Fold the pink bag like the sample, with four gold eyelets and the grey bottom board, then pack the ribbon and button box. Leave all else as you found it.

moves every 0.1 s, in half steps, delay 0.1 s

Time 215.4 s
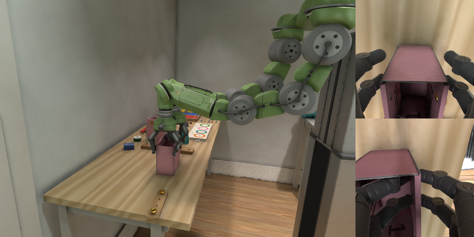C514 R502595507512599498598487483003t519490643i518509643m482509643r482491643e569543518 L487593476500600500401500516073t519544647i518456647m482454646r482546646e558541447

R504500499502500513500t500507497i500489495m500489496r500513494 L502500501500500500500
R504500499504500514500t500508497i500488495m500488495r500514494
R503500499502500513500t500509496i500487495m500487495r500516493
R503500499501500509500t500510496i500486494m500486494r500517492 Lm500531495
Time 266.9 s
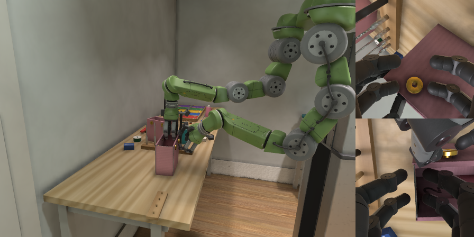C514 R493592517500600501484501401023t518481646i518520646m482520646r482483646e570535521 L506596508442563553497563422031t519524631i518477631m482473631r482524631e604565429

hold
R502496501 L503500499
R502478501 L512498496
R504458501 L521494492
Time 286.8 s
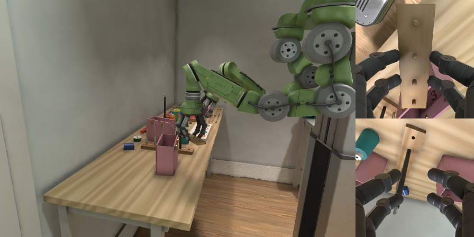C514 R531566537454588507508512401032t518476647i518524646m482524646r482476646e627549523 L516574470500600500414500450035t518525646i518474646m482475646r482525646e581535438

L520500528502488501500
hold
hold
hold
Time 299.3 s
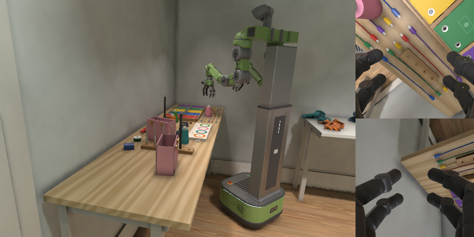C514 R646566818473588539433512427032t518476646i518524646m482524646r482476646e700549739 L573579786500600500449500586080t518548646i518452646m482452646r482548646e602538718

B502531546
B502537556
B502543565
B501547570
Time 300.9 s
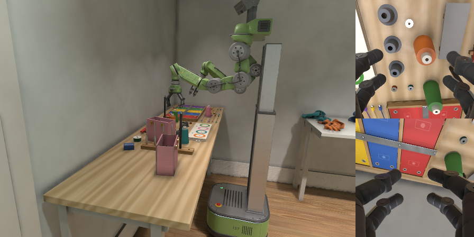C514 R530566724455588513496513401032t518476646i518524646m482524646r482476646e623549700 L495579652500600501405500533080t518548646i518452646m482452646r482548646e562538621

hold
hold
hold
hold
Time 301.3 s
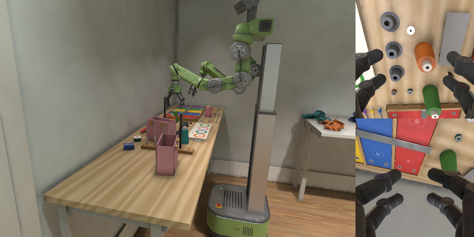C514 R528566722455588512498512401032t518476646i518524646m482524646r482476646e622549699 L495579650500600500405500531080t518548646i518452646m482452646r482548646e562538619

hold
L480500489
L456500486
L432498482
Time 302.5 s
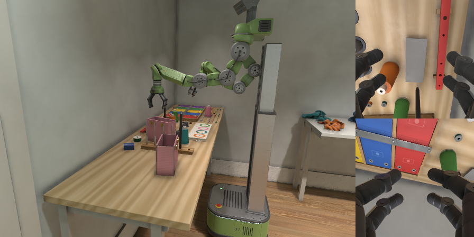C514 R528566722455588512498512401032t518476646i518524646m482524646r482476646e622549699 L464579642501600500405501531080t518548646i518452646m482452646r482548646e537531620

L502498501
L502502501500502500500
L504520508
L505546516
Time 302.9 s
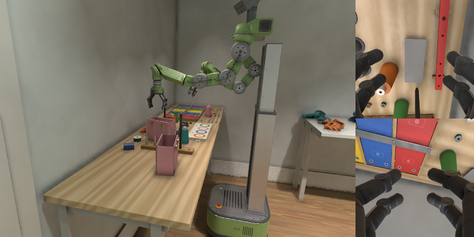C514 R528566722454588512498512401032t518476647i518524646m482524646r482476646e622549699 L464580642500600500405500532080t518548646i518452646m482452646r482548646e537531620

L508572526
L510590533500502500500
L510600528
L508602521501502503500
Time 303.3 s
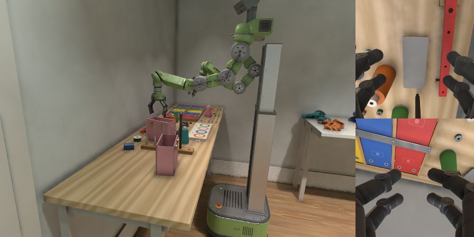C514 R528566722455588512498512401032t518476646i518524646m482524646r482476646e622549699 L465594647501600500405501533080t518548646i518452646m482452646r482548646e538536622

L505592510
L503578503
L502558501
L503542499
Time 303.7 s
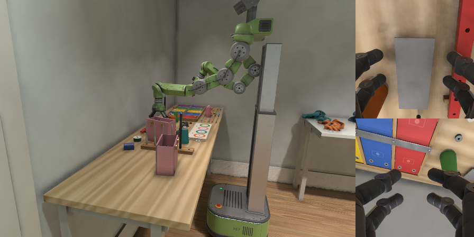C514 R528566722455588512498512401032t518476646i518524646m482524646r482476646e622549699 L466613650501600500406500533080t518548646i518452646m482452646r482548646e538541624

L503520499
L503506499
hold
hold
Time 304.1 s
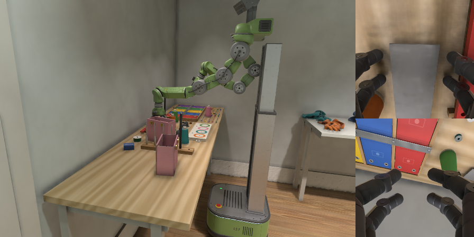C514 R528566722455588512498512401032t518476646i518524646m482524646r482476646e622549699 L466619650500600500406500533080t518548646i518452646m482452646r482548646e538542624

hold
Lt500496500i500503500m500503500r500497500
Lt500491500i500509500m500509500r500491500
Lt500488500i500512500m500512500r500488500
Lt500488500i500512500m500512500r500488500
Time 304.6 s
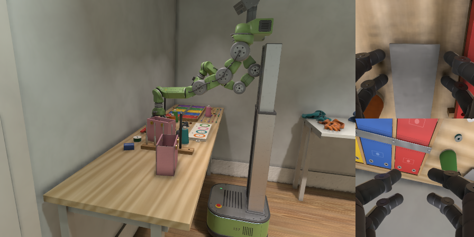C514 R528566722455588512498512401032t518476646i518524646m482524646r482476646e622549699 L466619650500600500406500533069t518542647i518457646m482457646r482543646e538542624

Lt500490500i500511500m500511500r500488500
Lt500497499i500506499m500506499r500495499
Lt500492498i500514498m500513498r500488498
Lt500486496i500521495m500521495r500480495
Lt500486497r500480496
hold
Lm500519496
hold
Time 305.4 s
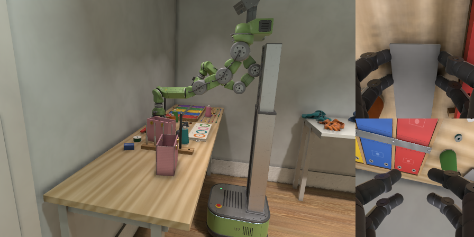C514 R528566722455588512498512401032t518476646i518524646m482524646r482476646e622549699 L466619650500600500406500533055t518535646i518464646m482465646r482535646e538542624

hold
L503474499
L503448499
L503422499
L502404501
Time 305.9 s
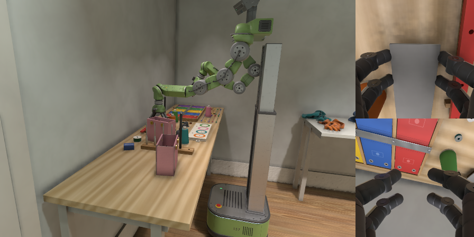C514 R528566722455588512498512401032t518476646i518524646m482524646r482476646e622549699 L466612650500600500406499533055t518535646i518464646m482465646r482535646e539542624

L502392501
L503392499
L508396496500500500500
L518402491501498504500
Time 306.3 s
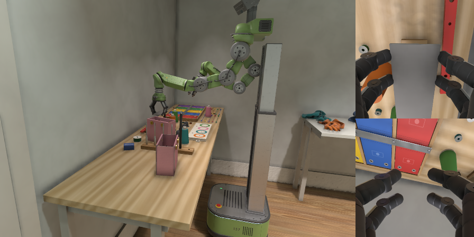C514 R528566722455588512498512401032t518476646i518524646m482524646r482476646e622549699 L466590650499600501406499533055t518535646i518464646m482465646r482535646e539537623

L544420481504496514500
L571438471507496523500e590540469
L592452465509496530500e616556461
Re497498501 L599456461510494533500e626558457
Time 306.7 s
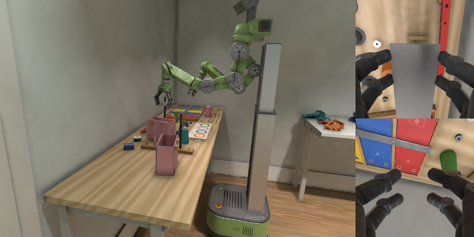C514 R528567722455588512498512401032t518476646i518524646m482524646r482476646e622549699 L476575645485599504406485531055t518535646i518464646m482465646r482535646e551538619

L600460459510494533500
L597462461510494533500
L580468468508494526500
L561478476506496519500
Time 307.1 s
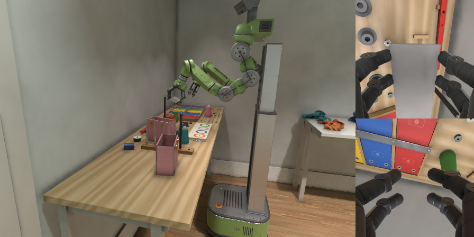C514 R528566722455588512498512401032t518476646i518524646m482524646r482476646e622549699 L496566637461591511412459525055t518535646i518464646m482465646r482535646e578550610

L532488487503498509500
hold
L502500501500500500500
hold
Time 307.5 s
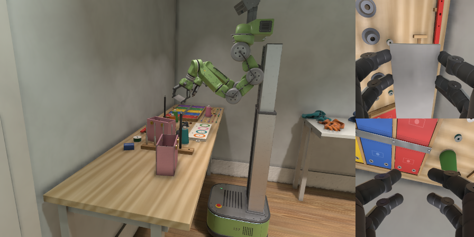C514 R528566722454588512498512401032t518476646i518524646m482524646r482476646e622549699 L501563635455588512415453523055t518535646i518464646m482465646r482535646e589552606

L503500499
hold
B497504500
B491511500
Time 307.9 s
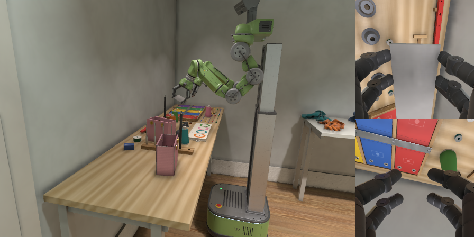C514 R528566722455588512498512401032t518476647i518524646m482524646r482476646e622549699 L501564635455588512415453523055t518535646i518464646m482465646r482535646e589552606

B484519500
B478527500
B473535500
B468542500
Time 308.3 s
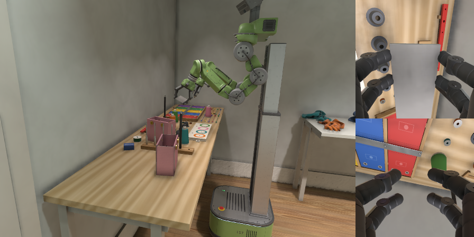C514 R533567713455588511498512401032t518476646i518524646m482524646r482476646e626549690 L506564625455588512415453523055t518535646i518464646m482465646r482535646e593552597

B464546500
B461550500
B459553499
B457555499
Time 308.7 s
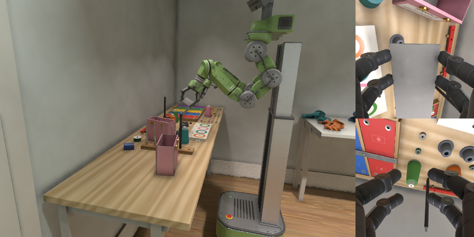C514 R543566688455588512498512401032t518476647i518524646m482524646r482476646e635549668 L516564601455588512415453523055t518535646i518464646m482465646r482535646e603552575

B457554500
B458554500
B459552500
B462548500
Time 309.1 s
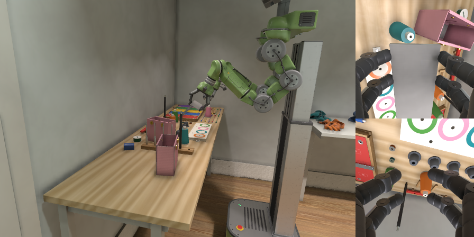C514 R555566661454588512498512401032t518476646i518524646m482524646r482476646e647549641 L528563574454588512415453523055t518535646i518464646m482465646r482535646e614552548

B465544500
B470538500
B475532500
B481525500
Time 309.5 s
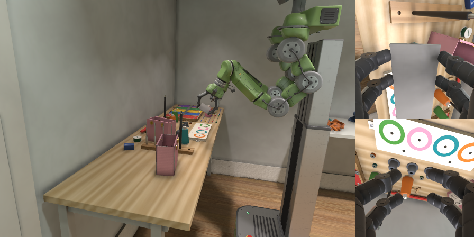C514 R564566640454588512498512401032t518476646i518524646m482524646r482476646e657549619 L537564553454588513415453523055t518535646i518464646m482465646r482535646e624552526

B487517500
B493509500
B499505500
B502510502
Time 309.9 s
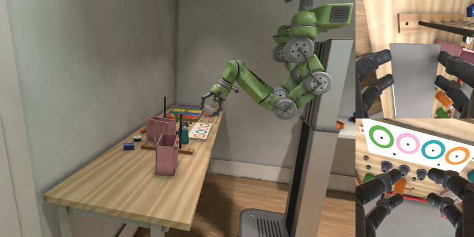C514 R568566632454588512498512401032t518476646i518524646m482524646r482476646e661549610 L541563545454588513415453523055t518535646i518464646m482465646r482535646e628552517

B505519504
B507530506
B509540508
B510549510
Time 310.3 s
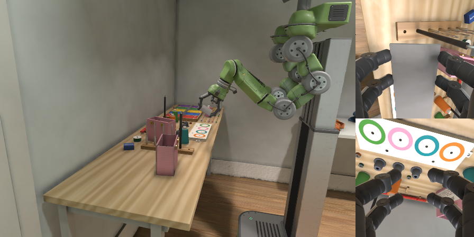C514 R563567628454588511499511401032t518476647i518524646m482524646r482476646e657549604 L537563541454588511415453522055t518535646i518464646m482465646r482535646e625552510

B512555512
B513559513
B513561513
B513562513
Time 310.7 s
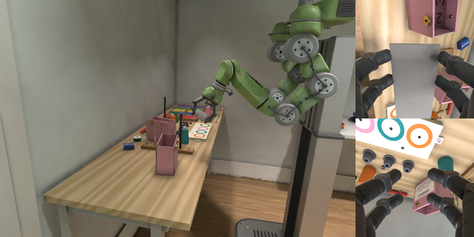C514 R549566598454588510503512401032t518476646i518524646m482524646r482476646e645549583 L526564510454588510414453519055t518535646i518464646m482465646r482535646e616552488

B514562513
B514561513
B513558512
B511552511
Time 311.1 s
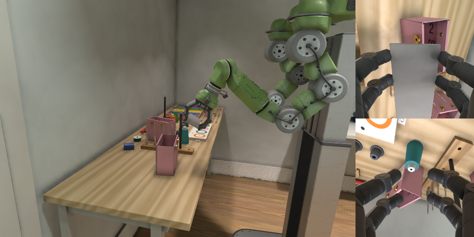C514 R535566570454588508506512401032t518476646i518524646m482524646r482476646e632549558 L516564481454588508413453515055t518535646i518464646m482465646r482535646e607552462

B510545509
B508537508
B506528506
B504518504
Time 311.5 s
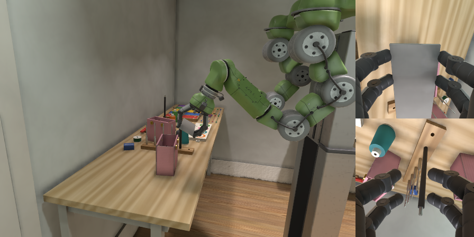C514 R526566549454588507509512401032t518476646i518524646m482524646r482476646e623549539 L509564459454588507413453513055t518535646i518464646m482465646r482535646e601552443

B502508502
hold
hold
hold
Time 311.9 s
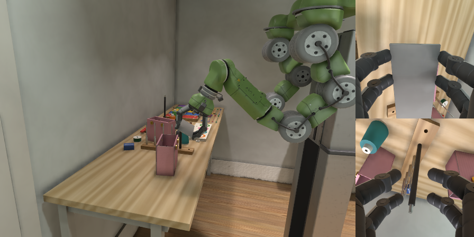C514 R525566546454588506509512401032t518476646i518524646m482524646r482476646e621549534 L509564456453588507413453513055t518535646i518464646m482465646r482535646e599552438

hold
hold
R496492486493500496500t500502500i500498500m500499500r500501500 L494504506506502494500
R490484478484500492500i500497500m500498500r500503500 L486506523515502488500
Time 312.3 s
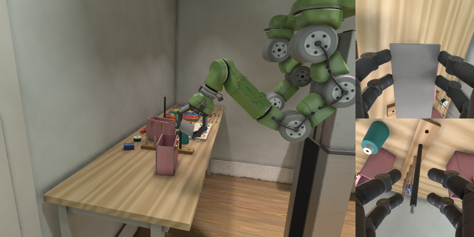C514 R525566546454588506510512401032t518476646i518524646m482524646r482476646e621549534 L509564457454588507412453513055t518535646i518464646m482465646r482535646e599552438

R483478469475500487500t500509497i500487496m500487496r500513496 L477510539520504484500
R478474463467500485500t500502500i500498500m500498500r500502500 L472512547526504479500
R475472460463498484500t500507498i500490497m500491497r500509497e442464510 L468514551528506478500e469488504
R476472458464498482500t500497501i500505502m500504502r500496502 L469514549529506476500
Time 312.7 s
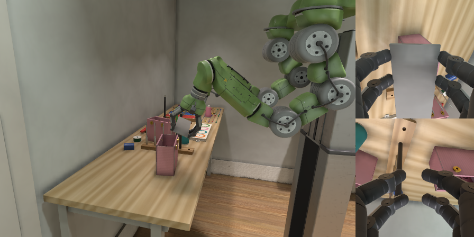C514 R521562539462592488510491401020t518482645i518517645m482518645r482483645e613543535 L504566466467592522407464508055t518535646i518464646m482465646r482535646e591549439

R473472460466498482500t500497501i500504502r500496502e434476514 L467514548529506476500
R470474463465500484500 L469514549529506476500
R464476469463500484500e431484517 L468516551529504476500
R458478474463500484500 L468516551528504478500
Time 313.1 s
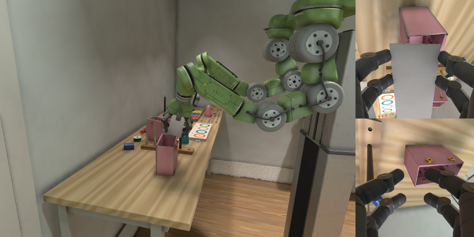C514 R515556530474590464507465407025t518479646i518520647m482520646r482480647e600537538 L497570477485589542402480507055t518535646i518464646m482465646r482535646e579544440

R451482482465498484500 L468516551528504478500
R446484484465500484500 L472514547528506478500
R444486486465500484500 L476512541525504481500
R444488486467500485500 L482510530519502487500
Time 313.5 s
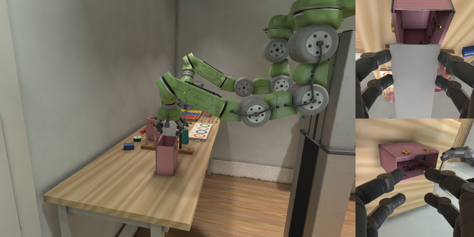C514 R504553525485580442502441419025t518479646i518521647m482521646r482479647e585531543 L491573488502580559400496508055t518535646i518464646m482465646r482535646e566541441

R450490486469500486500 L492504516
R457496484474500489500 L501500504503500499500
R471504480481502494500
R482514473489502496500
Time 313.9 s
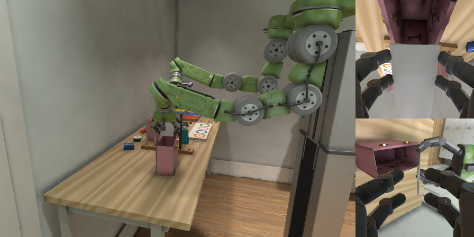C514 R493551522493567426496426433025t518479646i518521647m482521646r482479647e572525547 L489574491506577564400500509055t518535646i518464646m482465646r482535646e561540442

R492524468494500498500
R496526467
R500526468
R501524471
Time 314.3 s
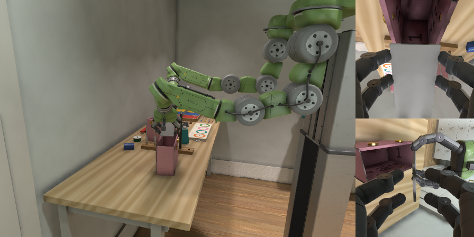C514 R491555516494564424494424436025t518479646i518521647m482521646r482479647e569528546 L489574491506577564400500509055t518535646i518464646m482465646r482535646e561540442

R502516480
hold
hold
hold
hold
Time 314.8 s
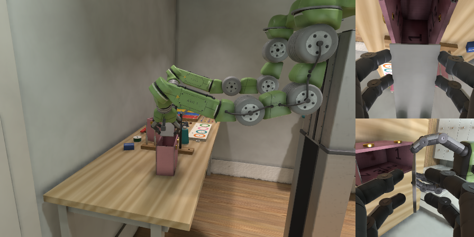C514 R491558512494564424494424436025t518479646i518521647m482521646r482479647e570530544 L489574491506577564400500509055t518535646i518464646m482465646r482535646e561540442

Rt500502500i500497500m500498500r500503500
Rt500504500i500495500m500496500r500505500
Rt500504500i500494500r500505500
Rt500504501i500494500m500496501r500505500
Rt500504501i500494500m500496501r500505500
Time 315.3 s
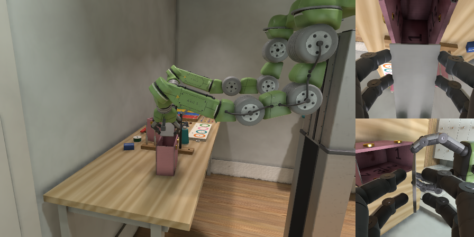C514 R491558512494564424494424436017t518483646i518516647m482517646r482483647e570530544 L489574491506577564400500509055t518535646i518464646m482465646r482535646e561540442

Rt500505500i500494500m500495500r500505500
Rt500506500i500494500m500494500r500506500
Rt500506500i500494500m500494500r500506500
Rt500506500i500494500m500495500r500506500
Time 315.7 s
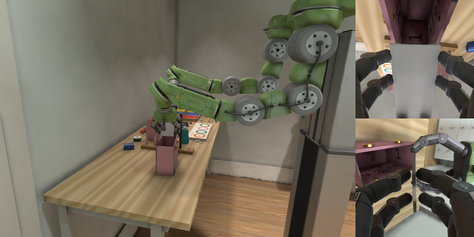C514 R491558512494564424494424436004t518489647i518509647m482512647r482489647e570530544 L489574491506577564400500509055t518535646i518464646m482465646r482535646e561540442

Rt500506499i500499499m500494499r500503499
Rt500506497i500491496m500492497r500508496
Rt500516491i500475486m500478488r500523487
Rt500524485i500463476m500466478r500534478
Rt500527483i500461472m500464474r500537474
Rr500536475
Rt500526484
Rm500465475
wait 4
R504496501
hold
hold
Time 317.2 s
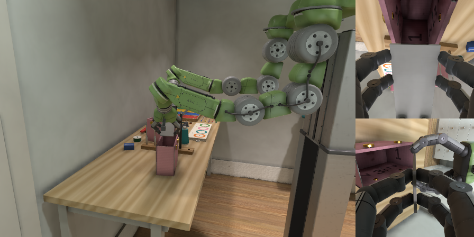C514 R491558512494564424494424436000t518494646i518507647m482507646r482494646e570530544 L489574491506577564400500509055t518535646i518464646m482465646r482535646e561540442

hold
Lt500494499i500510498m500510498r500490498
Lt500501500i500501500m500501500r500499500
Li500499500m500499500r500501500
Lt500501500i500499500m500499500r500501500
Lt500502500i500498500m500498500r500502500
R502498501 Lt500503500i500497500m500498500r500502500
Lt500508500i500492500m500492500r500508500
Lt500509500i500491500m500490500r500510500
hold
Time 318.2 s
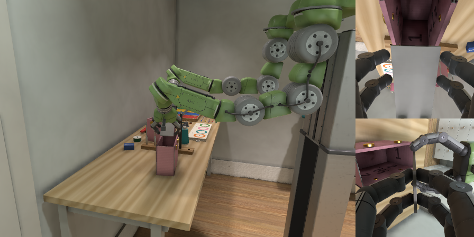C514 R491558512494564424494424436000t518494646i518507647m482507646r482494646e570530545 L489574491506577564400500509065t518541646i518460646m482460646r482540646e561540442

Li500496500
hold
hold
L503490492
L501476479
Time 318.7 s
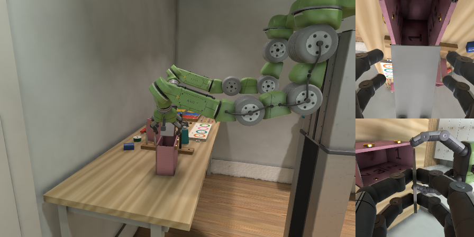C514 R491558512494564424494424436000t518494646i518507647m482507646r482494646e570530545 L489574491506577564400500509079t518547646i518453646m482452646r482548646e561540442

L502468469497500501500
L506468464494498506500
L511478459487496513500
L518490458480496516500
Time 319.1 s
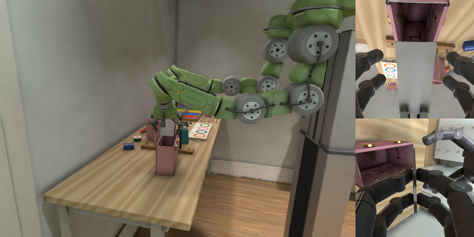C514 R491558512494564424494424436000t518494646i518507647m482507646r482494646e570530545 L489569486504578563400498508079t518547646i518452646m482452646r482548646e562538440

L523496457475494519500
L523500457472494520500
R503500499501504498500 L523500457472494522500
R502504494503508492500 L523500457472494522500
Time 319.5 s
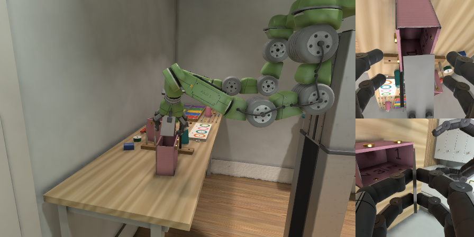C514 R491558512494564424494424436000t518494646i518507647m482507646r482494646e570530545 L492568476490587549401486505079t518547646i518452646m482452646r482548646e571541439

R501506492504512489500 L523502455472492522500
R501506490504512487500 L523502455472492522500
R503506491502512486500 L523502455472494520500
R501506490502512486500i500461472m500465476r500535476 L523502457472494520500
